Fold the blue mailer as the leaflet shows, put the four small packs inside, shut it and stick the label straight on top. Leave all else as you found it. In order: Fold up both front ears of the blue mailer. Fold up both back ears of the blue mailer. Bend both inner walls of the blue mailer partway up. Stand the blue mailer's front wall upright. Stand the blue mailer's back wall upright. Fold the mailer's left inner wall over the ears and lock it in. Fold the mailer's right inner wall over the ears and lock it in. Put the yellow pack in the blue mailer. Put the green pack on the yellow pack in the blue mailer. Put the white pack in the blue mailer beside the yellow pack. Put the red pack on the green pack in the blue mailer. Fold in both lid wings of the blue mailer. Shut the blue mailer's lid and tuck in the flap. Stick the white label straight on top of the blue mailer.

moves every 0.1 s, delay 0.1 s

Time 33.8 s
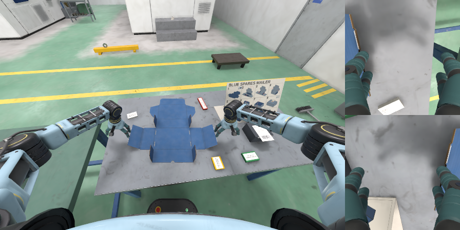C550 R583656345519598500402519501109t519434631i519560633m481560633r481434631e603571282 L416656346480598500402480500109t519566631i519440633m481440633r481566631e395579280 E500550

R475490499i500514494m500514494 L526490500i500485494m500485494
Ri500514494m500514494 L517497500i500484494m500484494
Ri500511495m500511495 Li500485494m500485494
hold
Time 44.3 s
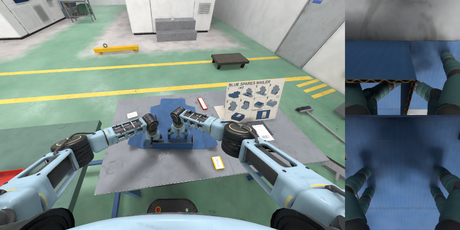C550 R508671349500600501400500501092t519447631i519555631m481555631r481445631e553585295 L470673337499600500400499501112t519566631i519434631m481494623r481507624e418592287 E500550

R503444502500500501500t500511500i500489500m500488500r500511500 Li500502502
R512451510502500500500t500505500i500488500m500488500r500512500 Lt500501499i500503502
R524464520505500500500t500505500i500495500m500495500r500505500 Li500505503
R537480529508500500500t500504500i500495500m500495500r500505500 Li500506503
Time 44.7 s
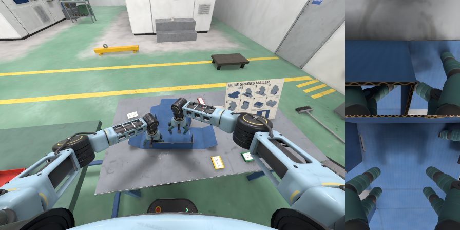C549 R509655350499600502400499501066t519460631i519542631m481541631r481458631e562578300 L470673338499600501400499502112t519566631i519432631m481494623r481507624e419593289 E500550

R545491535510500500500t500507499i500490499m500490499r500510499
R550499538512500500500t500520496i500468493m500468493r500531493
R549504538512501500500t500507499i500490499m500491499r500510499
R538512529509500499500t500495501i500507501m500507501r500493501
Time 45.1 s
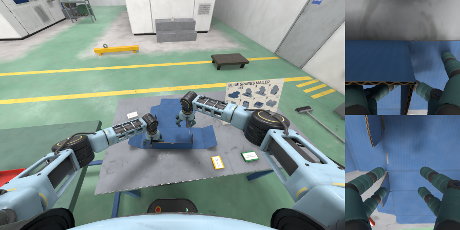C549 R521649360500599512400499501044t519469630i519529630m481529630r481471630e571575299 L470673338499600501400499502112t519567630i519433631m481494623r481507624e419593288 E500550

R525520520506500499500
R512528511
R505531506
R502525502
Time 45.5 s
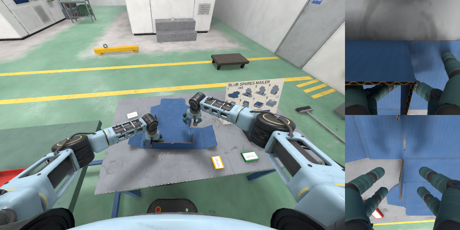C549 R531654367500598520400500502053t519465631i519534631m481534631r481466631e574577298 L470673338500600501400500502112t519567630i519433631m481494623r481507624e418593288 E500550

R501515501
hold
hold
hold
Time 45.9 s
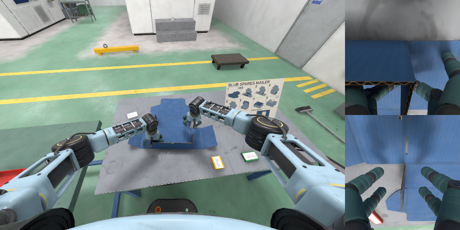C549 R532660367500598521400500501055t519464631i519536631m481535631r481464631e572580297 L470673338500600501400500502112t519567630i519433631m481494623r481507624e419593288 E500550

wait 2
R500501502
R499502504
R498503504
hold
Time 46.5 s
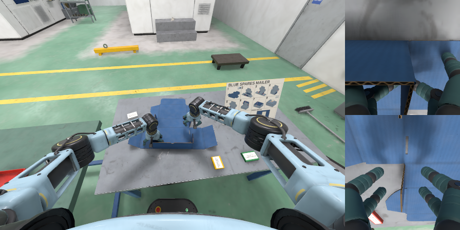C549 R532660368500598521400500502055t519464631i519536631m481535631r481464631e571580297 L470673338500600501400500502112t519567630i519433631m481494623r481507624e418593288 E500550

hold
R500501502
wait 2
Rm500486500r500514500
hold
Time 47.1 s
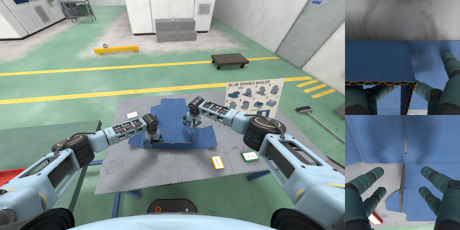C549 R531661368500598521400500502055t519464631i519536631m481535631r481464631e570580297 L470673338500600501400500502112t519567630i519433631m481494623r481507624e419593288 E500550

Rm500481496r500519496
Rm500481495r500519495
Rm500482494r500518494
Rm500482493r500518493
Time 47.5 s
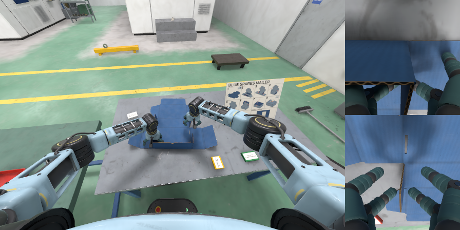C549 R531661368500598521400500502055t519464631i519536631m481514628r481485628e570580297 L470673338500600501400500502112t519567630i519433631m481494623r481507624e419593288 E500550

Rm500483491r500517491
Rm500484491r500516491
Rm500484490r500516490
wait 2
R499500498
R499500495499500500500e505496501
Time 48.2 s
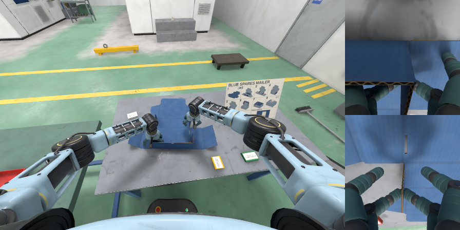C549 R531661368500598521400500502055t519464631i519536631m481506625r481493626e570580297 L470673338500600501400500502112t519567630i519433631m481494623r481507624e419593288 E500550

R499500491497500500500
R500499487496500500500
R500500484495500500500
R499501481495500500500
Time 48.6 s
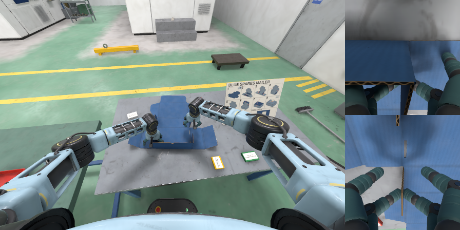C549 R531660365500598519400500502056t519464631i519536631m481506625r481493625e572579297 L470673338500600500400500502112t519567630i519433631m481494623r481507624e419592288 E500550

R499502479494500500500
R499504479494500500500
R499504483495500500500
R499504490
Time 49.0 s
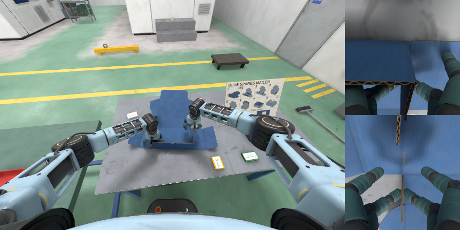C549 R531660359500599514400500502056t519464631i519536631m481506625r481493625e575579296 L470673338500600500400500503112t518567630i519433631m481494623r481507624e418592288 E500550

hold
hold
hold
R501504494498501500500
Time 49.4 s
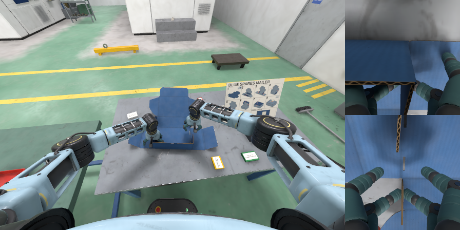C549 R531660358500599512400500502056t519464631i519536631m481506625r481493625e576579296 L470673338500600500400500503112t518567630i519433631m481494623r481507624e418592288 E500550

R502505489498502500500
R502507484496502500500
R500510482495501500500
R499512482494501500500
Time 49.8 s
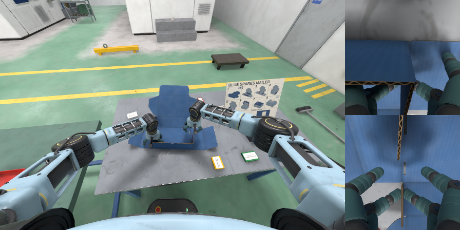C549 R531661354500599510400500503056t519464631i519536631m481506625r481493625e577579295 L470673338500600500400500503112t518567630i519433631m481494623r481507624e418592288 E500550

R498514483494501500500
R498517484494500500500
R498519485494500500500
R499520487494500500500
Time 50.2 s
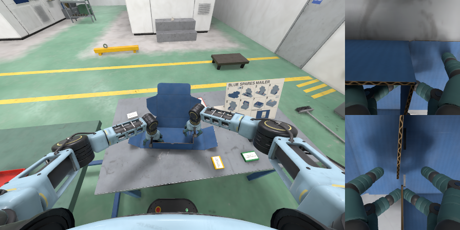C549 R531665349500600505400500504056t519464631i519536631m481506625r481493625e578581295 L470673338500600500400500503112t518567630i519433631m481494623r481507624e418592288 E500550

R499520490
R499516493
R499511496
hold
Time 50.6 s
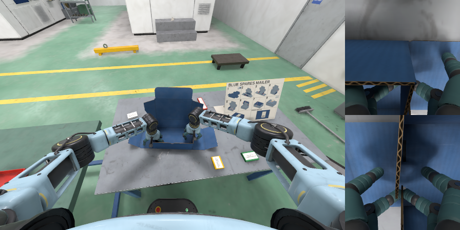C549 R530670346500600501400500504056t519464631i519536631m481506625r481493625e576584294 L470673338500600501400500503112t518567630i519433631m481494623r481507624e419593288 E500550

hold
hold
R500503500
Rt500509500i500493500
Rt500520501i500488501
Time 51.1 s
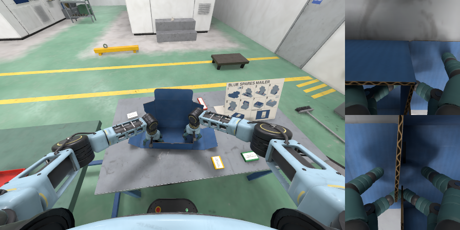C549 R530670346500600501400500504056t519464631i519536631m481506625r481493625e576584294 L470673338500600501400500503112t518567630i519433631m481494623r481507624e419592288 E500550

Rt500523499i500481497
Rt500523496i500481496
Rt500522494i500481495
Rt500521492i500482493
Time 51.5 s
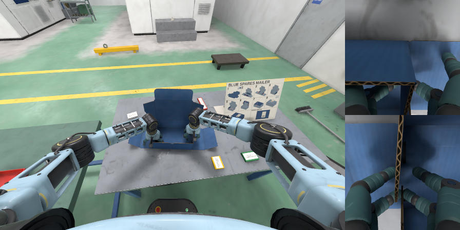C549 R530670346500600501400500504017t519487631i519520630m481506625r481493625e576584294 L470673338500600501400500503112t518567630i519433631m481494623r481507624e419592288 E500550

Rt500523490i500483492
Rt500524487i500483491 Lt500499501i500501500
Rt500525484 Lt500498502i500499498
Li500496497
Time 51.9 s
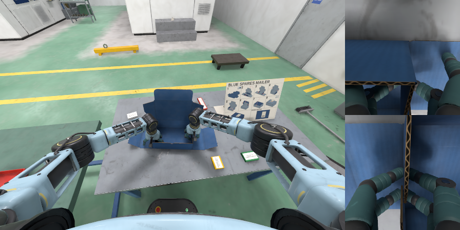C549 R531671346500600501400500504000t518497629i519510627m481506625r481493625e576584294 L470673338500600500400500503112t518567630i519433631m481494623r481507624e418592288 E500550

Lt501497502i500498497
Li500500499
Lt501497501i500501501
hold
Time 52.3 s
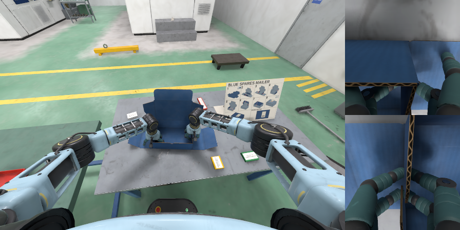C549 R531671346500600501400500504000t518498629i519511627m481506625r481493625e576584294 L469673338498600501400498502112t519566632i519432629m481494623r481507624e418592288 E500550

hold
R493503500t500522485i500480490 Li500504503
R490504501 Li500507504
R488506501 Li500507504
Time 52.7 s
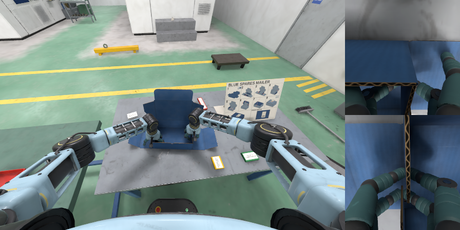C549 R531671346500600501400500504000t518499628i519512628m481506625r481493625e576584294 L470673338498600501400498503112t519566632i519432630m481494623r481507624e419592288 E500550

R488509501 L498512499i500508504
R491512501 L499508499i500510504
R494515501 L500505500500500501500i500511504
R496515501 L500504500
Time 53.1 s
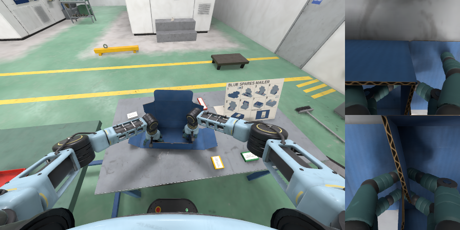C549 R528671346500600501400500504000t518500628i519512628m481506625r481493625e573585295 L470673339499600501400499502112t519566632i519433631m481494623r481507624e419593289 E500550

Li500501499
R498513501500500500500 Li500500499
Li500498498
Li500501499
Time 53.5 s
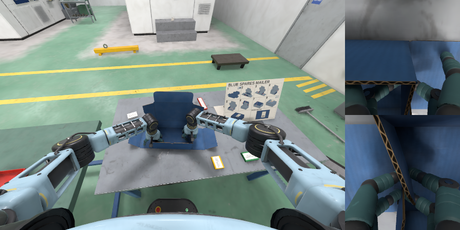C549 R527672346499600500400499503000t518502626i519515628m481506625r481493625e572585294 L470673338499600501400499503112t519565632i519433631m481494623r481508625e419592289 E500550

Li500502500
Lt501497501m500514492
Li500502501m500506499r500492498
Lt500499500m500483510r500516509
Lt499501499i500501501m500461511r500542510
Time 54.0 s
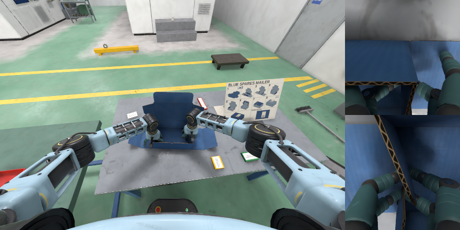C549 R527672346499600499400499503000t518502626i519515628m481506625r481493625e572585294 L470673338498600501400498503112t520564632i519433630m481494624r481508625e419592289 E500550

Lt499502499m500444506r500551506
Li500500501m500449501r500550500
Lm500457498r500536496
Lm500457493
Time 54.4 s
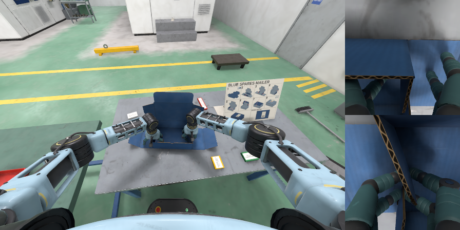C549 R527672346499600500400499503000t518503626i519516628m481506625r481493625e572585295 L470672339499600502400499502112t519566631i519434631m481464635r481555634e418592289 E500550

Lm500461489
L502505500m500470488
L501490500m500482491
L500475500m500501501
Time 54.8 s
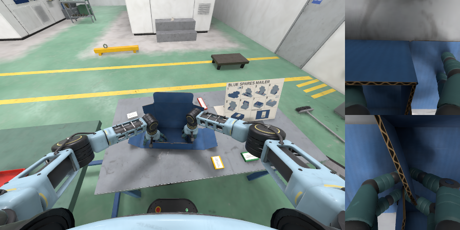C549 R527672346499600499400499503000t518503626i519516628m481506625r481493625e572585294 L470673338499600501400499502112t519566631i519434631m481422626r481566631e418592288 E500550

L499463501499501500500m500512506
L499456501499501499500m500514507e485482505
L499454501m500510504
L495455502499501499500
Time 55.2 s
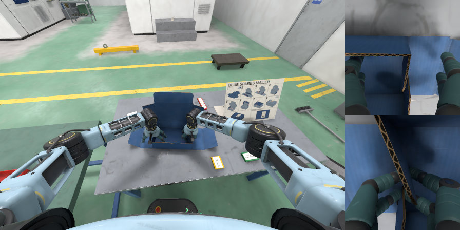C549 R527672346499600499400499503000t518503626i519516628m481506625r481493625e572585294 L470661338499600501400499503112t519566631i519434631m481430630r481566631e415589289 E500550

L479461502499501500500
L458468503499500501500
L439479503499500503500
L428488505499500504500
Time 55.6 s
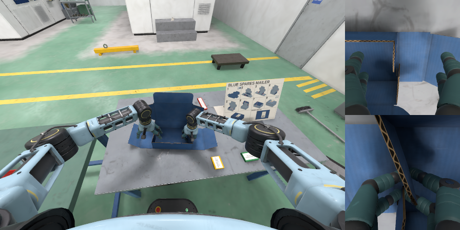C549 R527673346499600499400499503000t518503626i519516628m481506625r481493625e572585294 L462649338499600501400499504112t519566631i519434631m481434631r481566631e408584289 E500550

L423498508499500505500
L422504512499500505500
L423509517500500505500
L424513521500500506500
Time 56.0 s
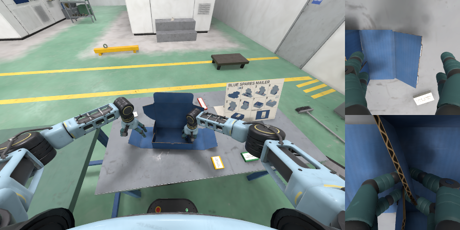C549 R527673346499600499400499503000t518503626i519516628m481506625r481493625e572585294 L439648341495600500400495504112t519566631i519434631m481434631r481566631e397580283 E500550

L425516523500500506500
L428520523500500506500e497496500
L441531519500500505500
L459542514
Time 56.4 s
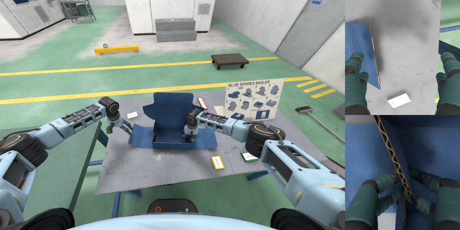C549 R527672346499600499400499503000t518503626i519516628m481506625r481493625e573585294 L416653348489599500401489504112t519566631i519434631m481434631r481566631e393578280 E500550

L480548509501500503500
L496546505
L503533502
hold
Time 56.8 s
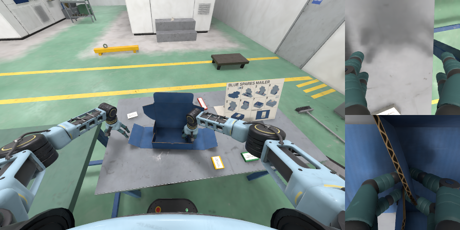C549 R527672346499600499400499503000t518503626i519516628m481506625r481493625e573585294 L408666350487599500401487504112t519566631i519434631m481434631r481566631e397582282 E500550

L503509501
hold
hold
hold
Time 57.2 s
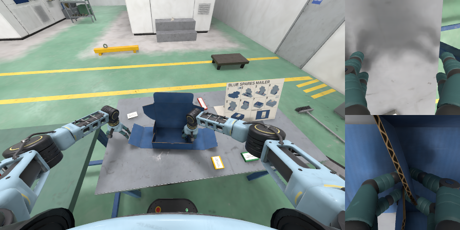C549 R527672346499600499400499503000t518503626i519516628m481506625r481493625e573585294 L409669350486599501401486504112t519566631i519434631m481434631r481566631e399584283 E500550

hold
hold
L500502502
L500503502
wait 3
